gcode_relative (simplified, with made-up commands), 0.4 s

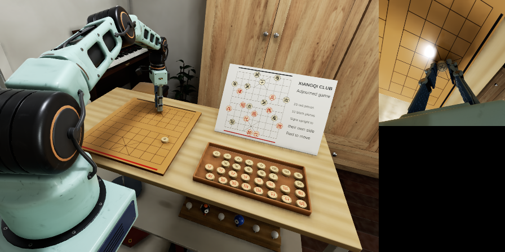R 703 142 816, -1 0 -100, 77 64 -1, 29. Base. Camera -115 -260 1306, 80 23 -55, 32 -95 6

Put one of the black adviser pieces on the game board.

G91 G1 X0.0 Y1.9 Z-2.0 A0.0 B0.0 C0.0 S0.2
